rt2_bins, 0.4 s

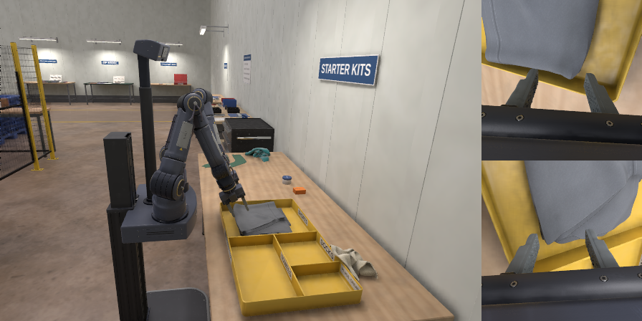R 378 -109 946, 41 0 -91, 91 0 41, 60. L 378 81 946, 40 0 -91, -91 0 -40, 59. Base. Camera 165 -1358 1594, 16 94 -30, 99 -16 2

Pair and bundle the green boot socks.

0 129 128 131 128 129 124 117 129 128 130 128 128 131 117 128 128 128
